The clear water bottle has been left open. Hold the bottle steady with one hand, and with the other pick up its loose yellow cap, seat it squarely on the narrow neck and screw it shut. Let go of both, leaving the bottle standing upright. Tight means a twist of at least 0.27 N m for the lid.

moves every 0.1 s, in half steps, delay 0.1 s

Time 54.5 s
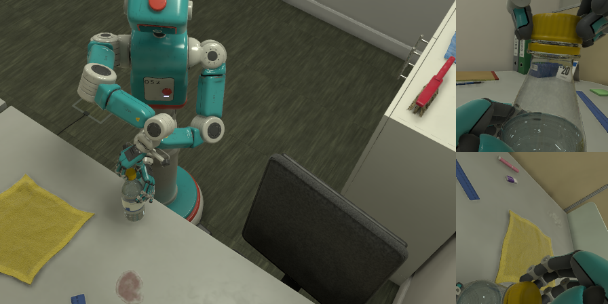C553 R472766430499600499412499453021t502516581i515545582m502549582r491543580l482543572e447728472 L472788428448548429427518566049t508507581i514448583m504448584r492448581l480429566e520788492

hold
R498502504
R498502504502500498500t511516496i499492498m500493498r500498500 L500504500t500491502i499505500m500506499r500503500
R498502504502496498500t500501500i500499500m500499500r500499500 Lt499500500i500500501m500501500r500500501
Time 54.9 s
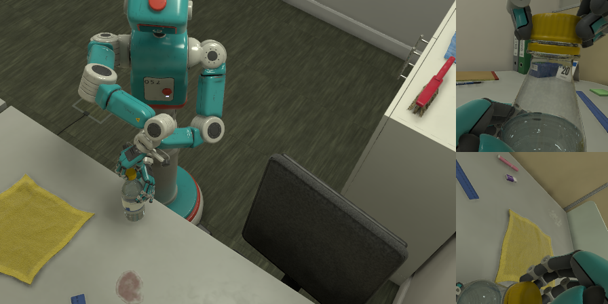C553 R472766430499600499412499453021t502516581i515545582m502549582r491543580l482543572e447728472 L472788428448548429427518566050t508508581i514448583m504447584r492448581l480429566e520788492

R498502504502494498500t500498500i500502500m500502500r500502500l500502500 Lt500502500i500498500m500498500r500498500l500498498
R500502504502492498500t501496500i499505500m500504500r500505500l500505500 Lt500503499i500496499m500496499r500496499l500496497
R500498504502492498500t504488500i500511501m500510500r500512500l499513500 Lt500504498i500488499m500485498r500486499l499491492
R500490504500492500500t506478500i500524499m500519500r501522500l499521497 Lt500510493i499471490m499470490r500474493l499489490
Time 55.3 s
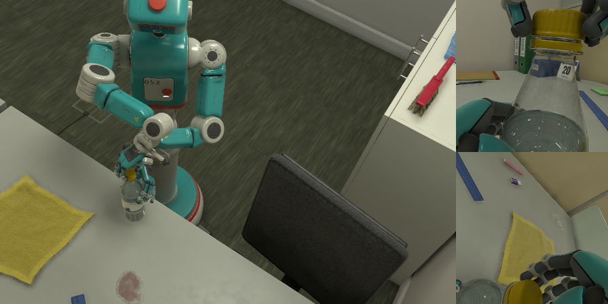C553 R472766430500600500415500448032t502511581i516551583m502555583r490548580l481549572e446728472 L472788428448548429427518566062t510513579i515441583m504441584r492442581l480425563e520788492

R498478506498490500500t506480500i498522498m500516500r501521500l500517497 L502498504t499516485i499470486m499471487r500471488
R496468510496486500500t505489499i498512498l501510496 L506496510t500510491i499480487m499482489l500496495
R490462512490480500500i498501500m500502500r501506499l501505497 L512496518i500493494
R486460516484476498500t502500500 L519496529t501501499r500496497
